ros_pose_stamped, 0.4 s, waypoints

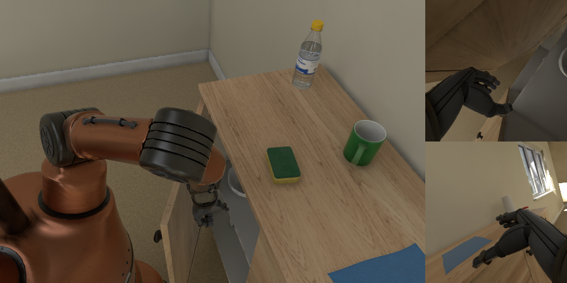R 518 1 968, 51 84 -19, 84 -44 33, 81, tips 13 -10 103, 18 89 104, 3 90 105, -11 90 102. L 299 328 695, 51 44 -73, 63 39 67, 44, tips 13 -11 104, 17 -68 105, 4 -68 105, -10 -68 102. Camera 502 -141 1548, -30 61 -74, 88 47 3
right_pose: {position: {x: 0.5181, y: 0.0009, z: 0.9682}, orientation: {x: -0.597, y: -0.486, z: -0.601, w: 0.214}}
right_gripper: {position: 0.0806}
right_thumb: {thumb_x: 0.0125, thumb_y: -0.0103, thumb_z: 0.1033}
right_index: {index_x: 0.0178, index_y: 0.0890, index_z: 0.1043}
right_middle: {middle_x: 0.0033, middle_y: 0.0896, middle_z: 0.1053}
right_ring: {ring_x: -0.0106, ring_y: 0.0899, ring_z: 0.1022}
left_pose: {position: {x: 0.2987, y: 0.3280, z: 0.6952}, orientation: {x: 0.435, y: 0.823, z: 0.339, w: 0.132}}
left_gripper: {position: 0.0442}
left_thumb: {thumb_x: 0.0128, thumb_y: -0.0109, thumb_z: 0.1043}
left_index: {index_x: 0.0174, index_y: -0.0676, index_z: 0.1052}
left_middle: {middle_x: 0.0036, middle_y: -0.0678, middle_z: 0.1052}
left_ring: {ring_x: -0.0105, ring_y: -0.0676, ring_z: 0.1020}

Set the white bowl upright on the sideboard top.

right_pose: {position: {x: 0.5182, y: 0.0007, z: 0.9677}, orientation: {x: -0.597, y: -0.486, z: -0.601, w: 0.214}}
left_pose: {position: {x: 0.2911, y: 0.3505, z: 0.6764}, orientation: {x: 0.438, y: 0.816, z: 0.362, w: 0.107}}
left_gripper: {position: 0.0582}
left_thumb: {thumb_x: 0.0128, thumb_y: -0.0039, thumb_z: 0.1043}
left_index: {index_x: 0.0174, index_y: -0.0746, index_z: 0.1052}
left_middle: {middle_x: 0.0037, middle_y: -0.0748, middle_z: 0.1052}
left_ring: {ring_x: -0.0105, ring_y: -0.0746, ring_z: 0.1020}
